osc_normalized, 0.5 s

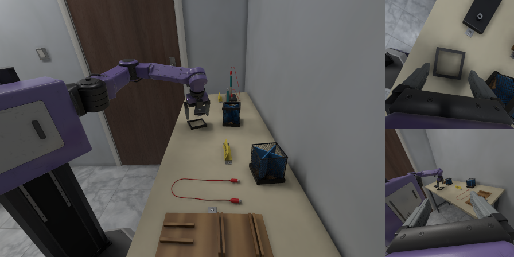R 352 -173 301, 2 100 -7, 100 -3 -4, 94. L 184 662 67, -25 18 -95, 59 81 0, 94. Base. Camera 749 7 444, -60 65 -47, 76 64 -9

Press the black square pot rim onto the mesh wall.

[0.000, 0.000, 0.000, 0.000, 0.000, 0.000, -1.00, -0.015, 0.009, -0.012, 0.000, 0.000, 0.000, -1.00, 0.000, 0.000, 0.000]
